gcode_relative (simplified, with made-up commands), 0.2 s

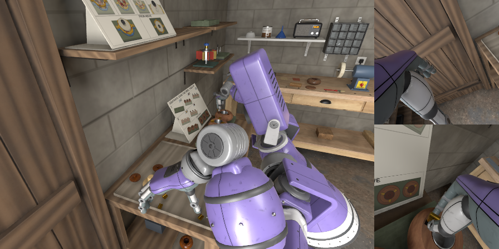R 340 -727 959, 0 0 -100, 34 -94 0, 3, tips 16 34 124, 16 59 125, 6 45 63, -10 43 56. L 370 350 1202, 0 0 -100, -100 0 0, 96, tips 15 12 123, 21 -106 124, 4 -106 125, -13 -107 122. Base. Camera 258 654 1592, 20 -85 -49, -98 -22 -2

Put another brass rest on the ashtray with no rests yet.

T1 G91 G1 X-1.2 Y0.0 Z-5.4 A0.0 B0.0 C-1.0 S0.0
